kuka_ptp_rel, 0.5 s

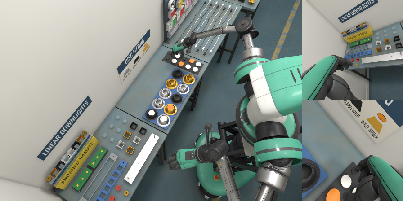R joints 46 100 -73 85 107 -24 -8, 394 -630 79, -2 0 -100, 98 -21 -1, 29, tips 15 16 125, 15 77 125, 6 44 74, -10 40 66, -22 39 59. L joints 76 62 -35 128 73 -106 53, 412 220 387, 0 0 -100, -100 0 0, 96, tips 15 12 123, 21 -106 124, 4 -106 125, -13 -107 122, -28 -104 102. Torso joints 292. Base. Camera 488 451 1318, 7 -49 -87, -100 -2 -7

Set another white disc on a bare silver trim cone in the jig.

R: PTP_REL {A1 3.39, A2 -10.04, A3 -6.89, A4 -23.74, A5 30.84, A6 -7.30, A7 -39.51}
R: GRIP(29.7)
L: PTP_REL {A1 -0.12, A2 0.23, A3 0.15, A4 0.08, A5 0.13, A6 0.13, A7 -0.05}
